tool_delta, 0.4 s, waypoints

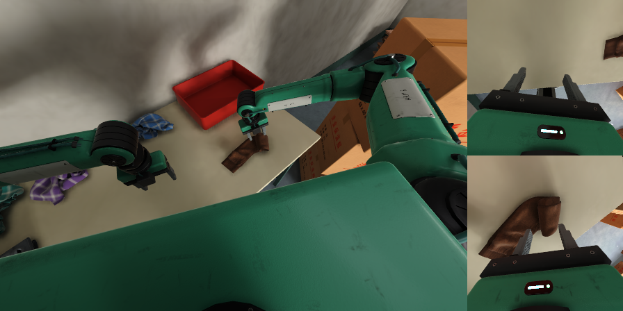R 109 588 445, 29 95 8, 92 -31 24, 56. L -234 474 177, 0 100 -1, 92 0 39, 79. Base. Head -14 60. Camera 684, 0 87 50, 100 0 0

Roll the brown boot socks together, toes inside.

R500542516535500500503 L500501500500500500500 B500500500
